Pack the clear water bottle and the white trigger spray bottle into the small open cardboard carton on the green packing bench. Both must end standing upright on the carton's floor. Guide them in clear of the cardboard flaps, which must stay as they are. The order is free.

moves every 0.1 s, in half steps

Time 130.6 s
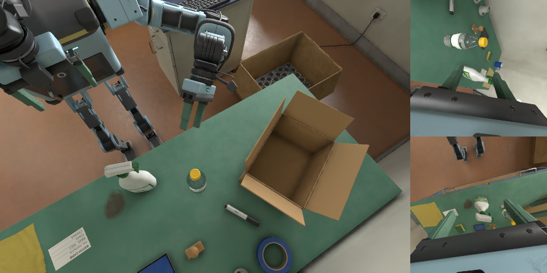C568 R421602313500600499585501552110e362582278 L486642308477560423453424455066e505648418

L503518438508510425500
L506512440511504425500
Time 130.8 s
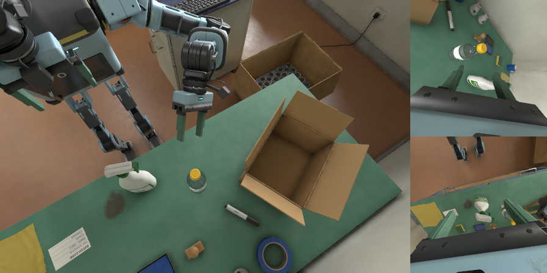C568 R421602313500600499585501552110e362582278 L487643301492567426432442455066e507648408

L508510441514502424500
L507506446515500429500
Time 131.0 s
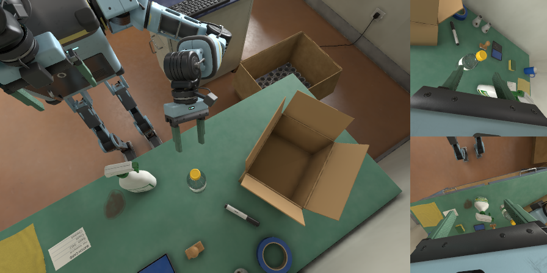C568 R421602313500600499585501552110e362582278 L487644295511570429418466454066e507646398

L506504456518502440500
L503502469518506452500
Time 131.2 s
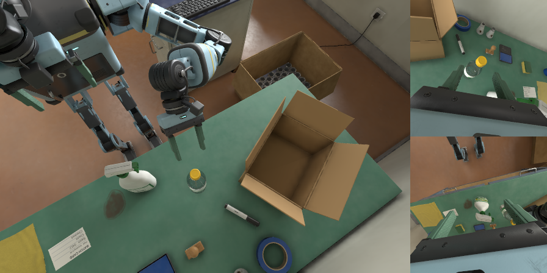C568 R421602312500600499585501552110e362582278 L488645290525571434413487453066e506644389

L502502482513506468500
L502502489509504482500
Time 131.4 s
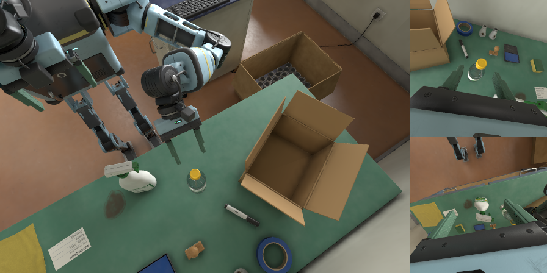C568 R421602313500600499585501552110e362582278 L488645289531571436411498455066e505642384

L500502496504502493500
hold
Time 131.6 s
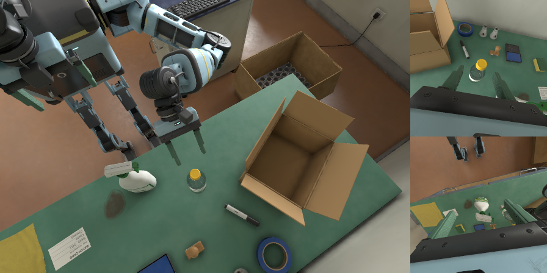C568 R421602313500600499585501552110e362582278 L488645288532571437411500455066e505641383

L500500500500500500500
hold
L501502498
L501512491
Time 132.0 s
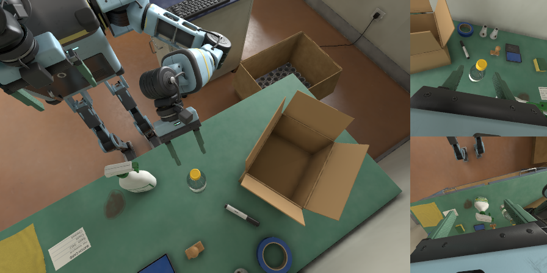C568 R421602313500600499585501552110e362582278 L488645288532571437411500455066e505641383

L504522482
L510536469
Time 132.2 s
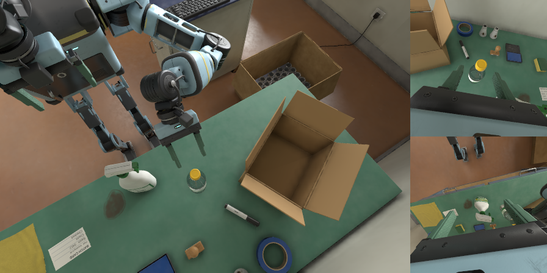C568 R421602313500600499585501552110e362582278 L488647286532571437411500455066e505642382

L513546459
L513546459
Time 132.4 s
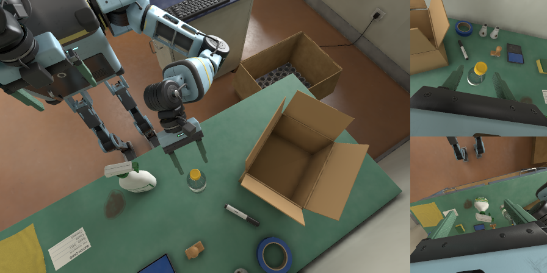C568 R421602313500600499585501552110e362582278 L489651283532571437411500455066e503644381

L513540468
L511528478
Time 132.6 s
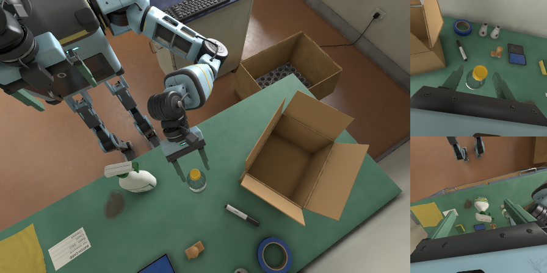C568 R421602312500600499585501552110e362582278 L491656278532571437411500455066e502646379

L506518487
L501508494
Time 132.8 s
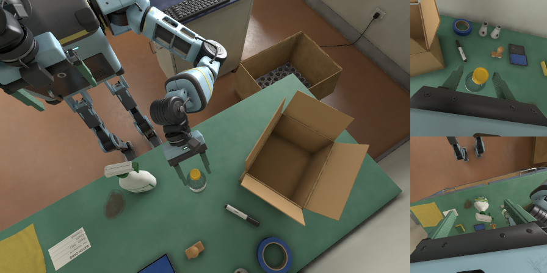C568 R421602313500600499585501552110e362582278 L492658277532571437411500455066e502647379

L501502498
hold
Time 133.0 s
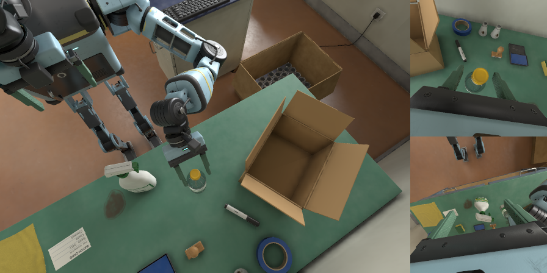C568 R421602313500600499585501552110e362582278 L492659276532571437411500455066e502647379

hold
L500500500500502500460
L500500500500502500460
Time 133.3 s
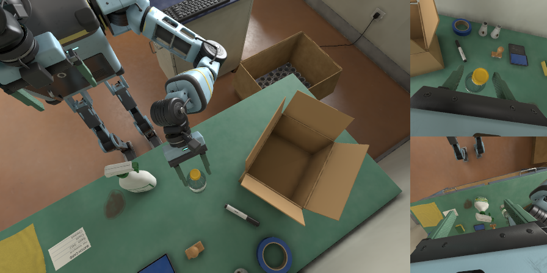C568 R421602313500600499585501552110e362582278 L492659276531571437410500456059e502647379

L500500500500500500460
L500500500500500500460
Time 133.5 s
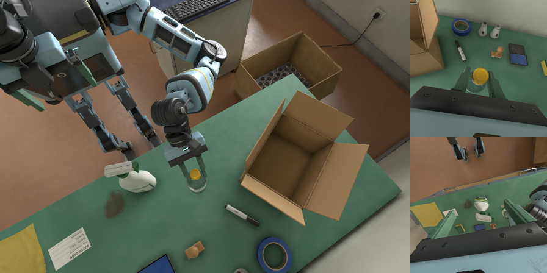C568 R421602313500600499585501552110e362582278 L492659276531571437410500456031e502647379

L500500500500500500469
hold
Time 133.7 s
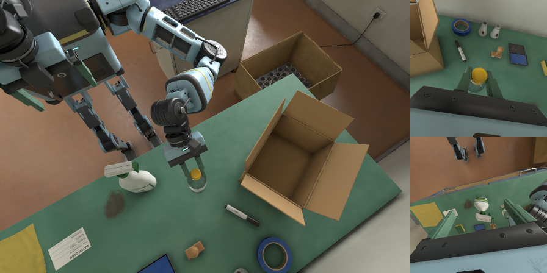C568 R421602313500600499585501552110e362582278 L492659276531571437410500456031e502647379

L500498500
L500492500
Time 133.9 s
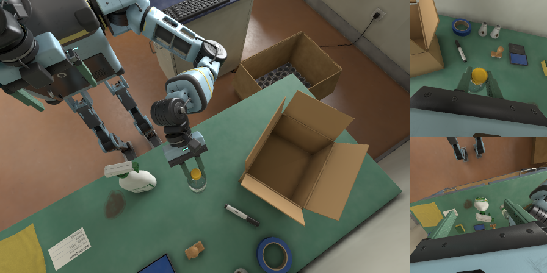C568 R421602313500600499585501552110e362582278 L492659276531571437410500456031e502647379

L500484500
L500466500
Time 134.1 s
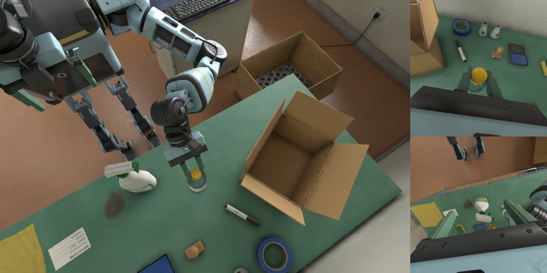C568 R421602312500600499585501552110e362582278 L492658276531571437410500456031e502646379

L499450502
L497430501
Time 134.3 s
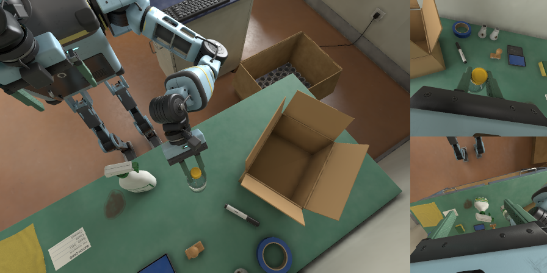C568 R421602313500600499585501552110e362582278 L492653276531571437410500456031e502644377

L497418501
L499400502
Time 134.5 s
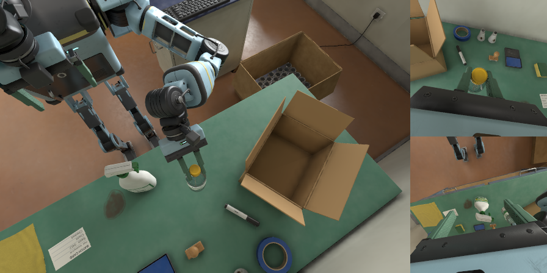C568 R421602313500600499585501552110e362582278 L492645276531571437410500456031e503640375

L501390503498498499500
L507382504497494501500e494444464
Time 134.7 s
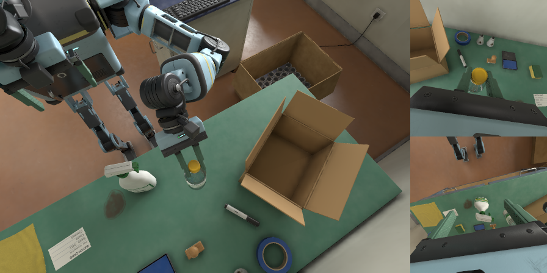C568 R421602313500600499585501552110e362582278 L492633277532571437410500455031e503634372

L514382508499490502500
L525386517500488500500
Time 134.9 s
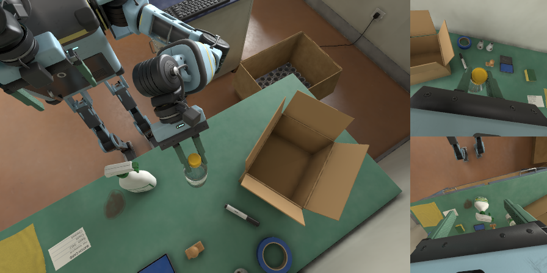C568 R421602313500600499585501552110e362582278 L493621277533571438412500452031e502628368

L540392527498486499500
L557402537498486499500e511428516
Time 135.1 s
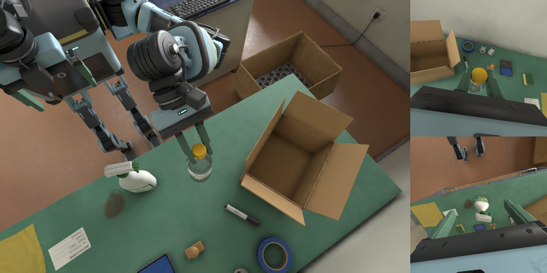C568 R421602312500600499585501552110e362582278 L497609280537571440415500448031e502621367

L571414546500484500500e517430534
L581428552500484500500e518442544
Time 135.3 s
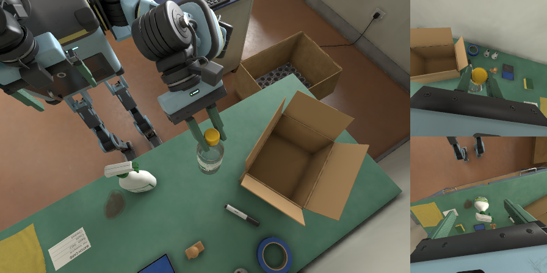C568 R421602312500600499585501552110e362582278 L503602283539571441417500445031e504613370

L588440556500484500500e516452547
L597450557498484499500e516464550
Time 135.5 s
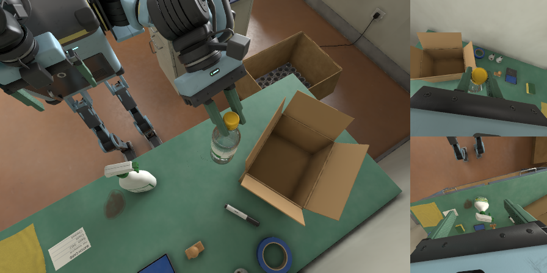C568 R421602313500600499585501552110e362582278 L514593290543571444421500438031e505608375

L600460554498482499500e512474545
L605472550500482500500
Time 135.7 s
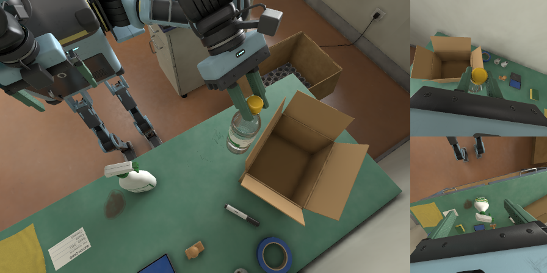C568 R421603312500600499585501552110e362582278 L522591295546571446424500435031e507605380

L609468544498484499500
L614494532501486498500
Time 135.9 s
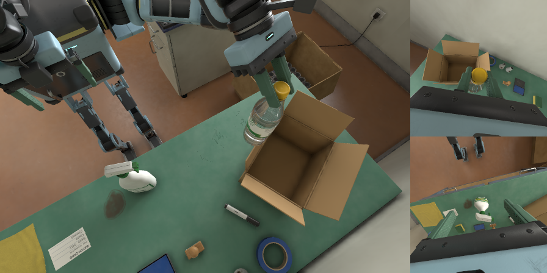C568 R421602313500600499585501552110e362581278 L534587300549571449428499430031e507603383

L613496522498486499500
L608506512498488499500
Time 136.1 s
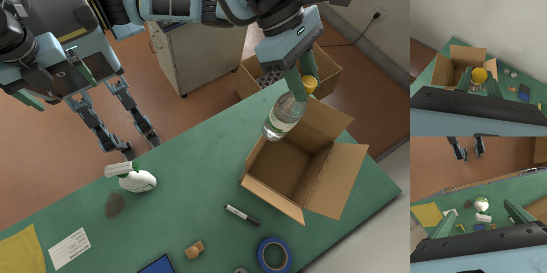C568 R421602313500600499585501552110e362581278 L550587303552571453433500426031e507602383

L598512501498490499500
L579514494499492497500
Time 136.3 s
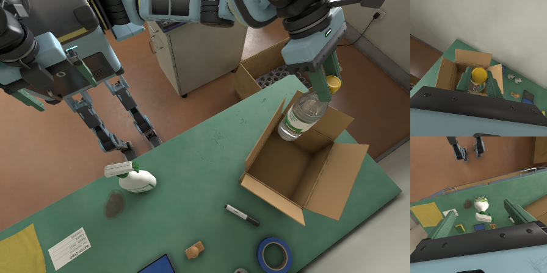C568 R421602313500600499585501552110e362581278 L561588304554571454436499423031e507600382

L559512492501494498500
L537510492
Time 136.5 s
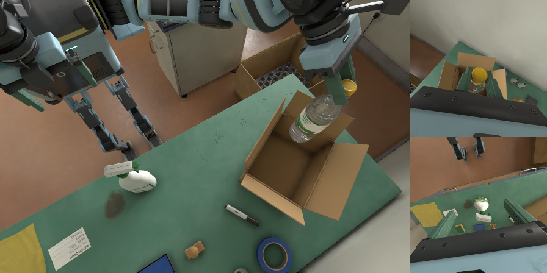C568 R421602313500600499585501552110e362581278 L568590303555571456438500422031e505599379

L521504496
L507498497498500499500
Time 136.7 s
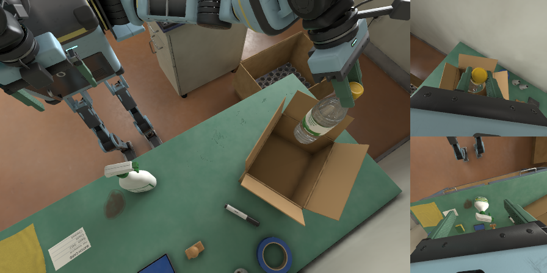C568 R421602312500600499585501552110e362581278 L570591303555571457438500422031e505598378

L501496498
hold
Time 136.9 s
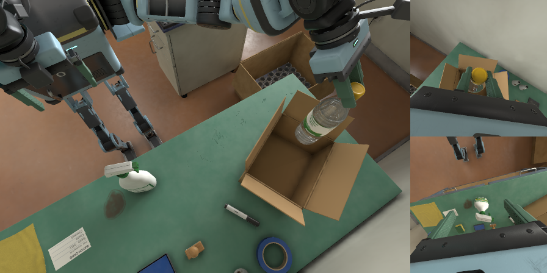C568 R421602313500600499585501552110e362581278 L571591302555571456438500421031e505598378

hold
hold
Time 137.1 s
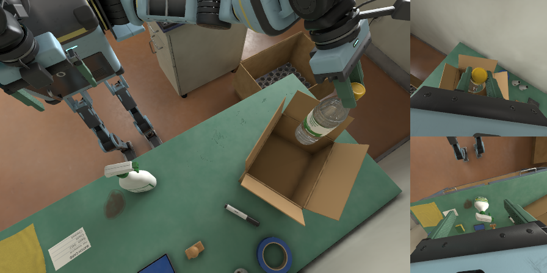C568 R421602312500600499585501552110e362581278 L571591302556571456438500421031e505598378

hold
L497496501
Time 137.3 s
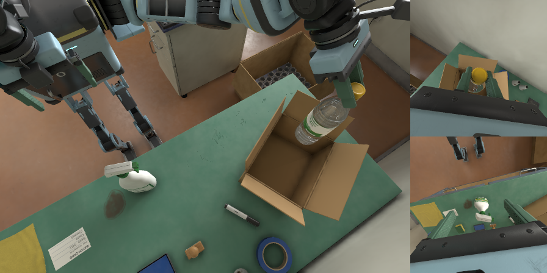C568 R421602313500600499585501552110e362581278 L571591302556571456438500421031e505598378

L496496500
hold
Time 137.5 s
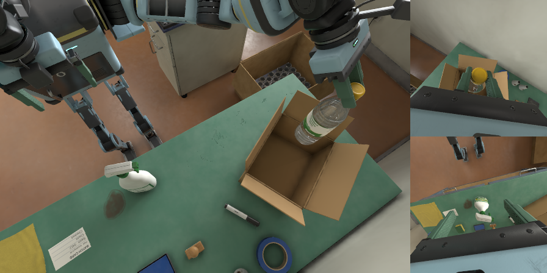C568 R421602313500600499585501552110e362581278 L571591302555571456438500421031e505598378

hold
hold
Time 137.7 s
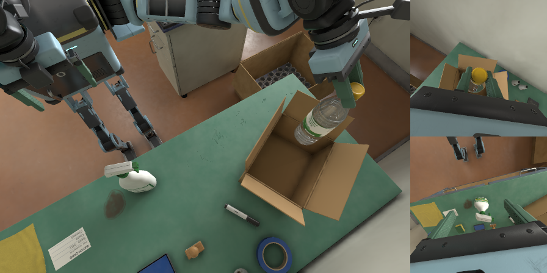C568 R421602313500600499585501552110e362581278 L570591302556571456438500421031e505598378

L504508498
L510522495
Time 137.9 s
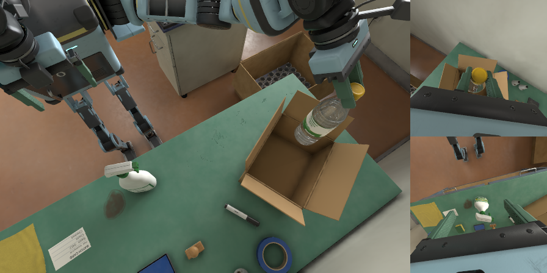C568 R421602313500600499585501552110e362581278 L571591302555571456438500421031e505598377

L519544488
L524562484
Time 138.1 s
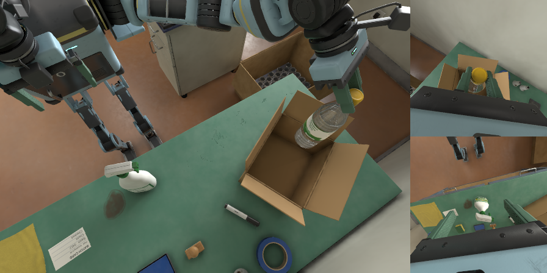C568 R421602313500600499585501552110e362581278 L573596301555571456438500422031e505601377

L528574482
L528580482
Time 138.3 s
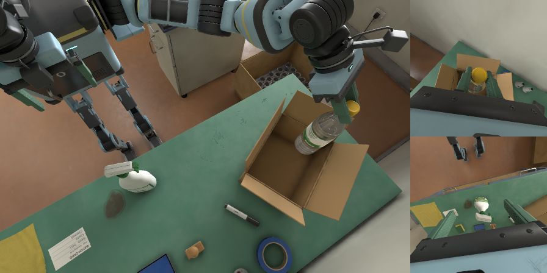C568 R421602313500600499585501552110e362581278 L575602299555571456438500422031e506605377

L524584484
L518584485
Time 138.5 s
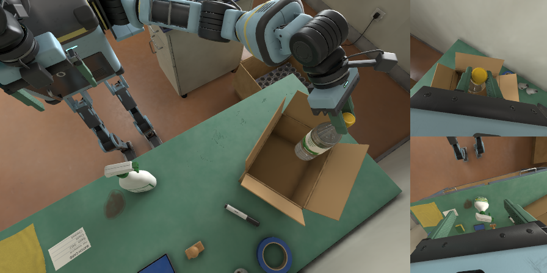C568 R421602313500600499585501552110e362581278 L578614297555571456438500422031e506609376

L515584491500498500500
L509586494
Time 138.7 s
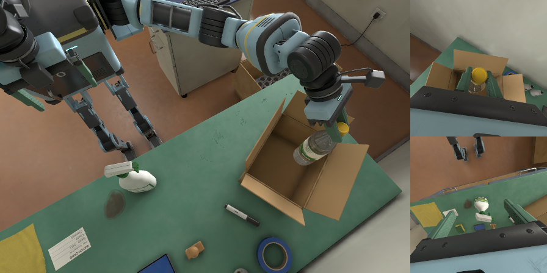C568 R421602313500600499585501552110e362581278 L580621296555571456438500421031e506614376

L504588498
L500586500
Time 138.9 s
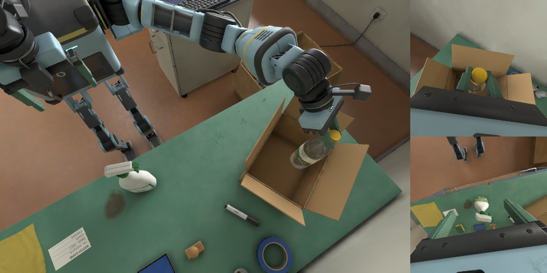C568 R421602312500600499585501552110e362581278 L581633295556571457439500421031e507619378

L499584502
L500580500
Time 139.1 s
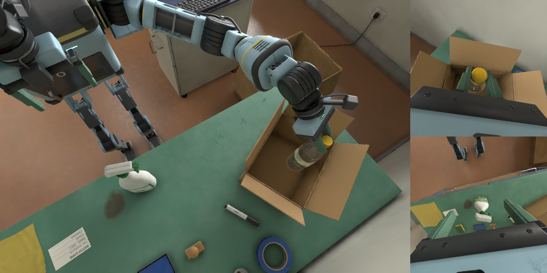C568 R421602313500600499585501552110e362581278 L581642295556571457439500421031e507624380

L500572500e502532515
L499562502e503526514
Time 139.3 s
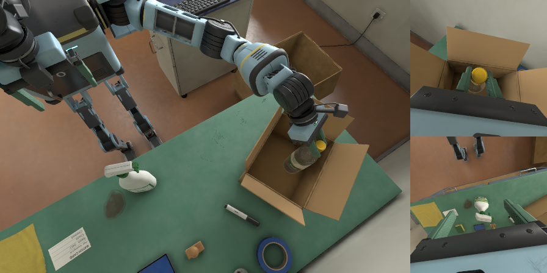C568 R421602313500600499585501552110e362582278 L581649295556571456438500421031e507628381

L499542502e502518508
L498520499
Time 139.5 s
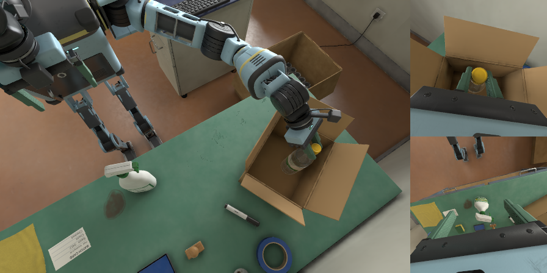C568 R421602313500600499585501552110e362582278 L581656295556571457439500421031e508630382

L497510501
L497504501
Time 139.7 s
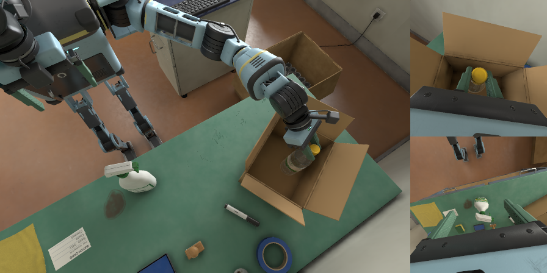C568 R421602313500600499585501552110e362582278 L581658295556571457438500421031e508631383

L500500500
L500500500
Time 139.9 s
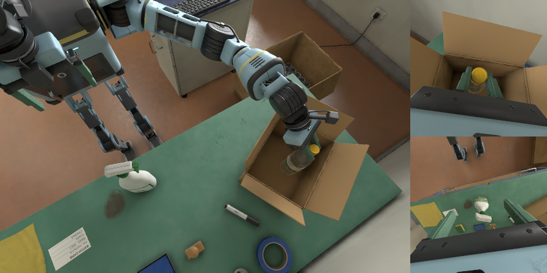C568 R421602313500600499585501552110e362582278 L581658295556571456438500421031e508631383

hold
hold
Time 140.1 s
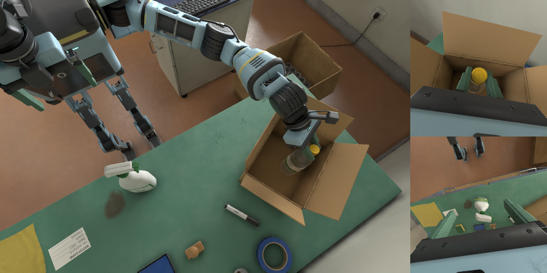C568 R421602313500600499585501552110e362582278 L581658295556571456438500421031e507631382

L500502500500500500535
hold
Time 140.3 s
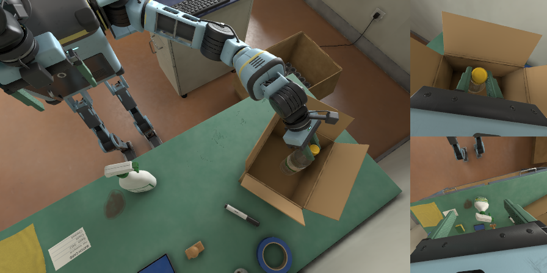C568 R421602313500600499585501552110e362582278 L581658295556571456438500421031e507631382

hold
hold
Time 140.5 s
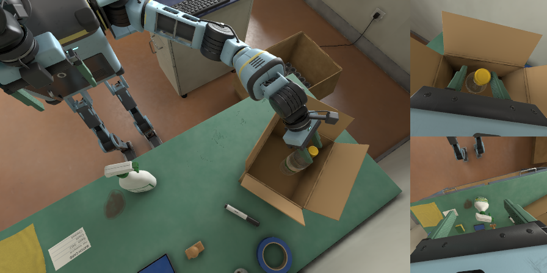C568 R421602313500600499585501552110e362582278 L581658295556571456438500421052e507631382

hold
hold
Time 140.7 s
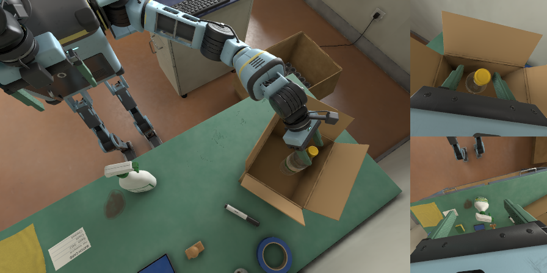C568 R421602313500600499585501552110e362582278 L581658295556571456438500421066e507631382

hold
hold
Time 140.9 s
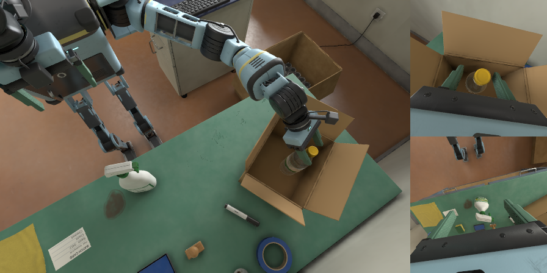C568 R421602313500600499585501552110e362582278 L581658295556571456438500421066e507631382

hold
hold
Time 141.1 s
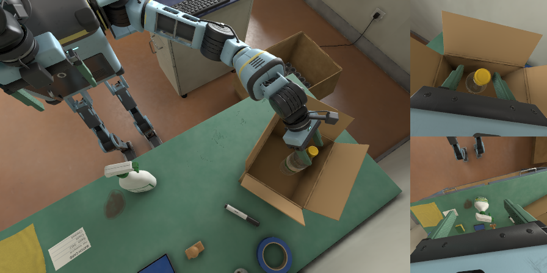C568 R421602313500600499585501552110e362582278 L581658295556571456438500421066e507631382

L502500501
hold
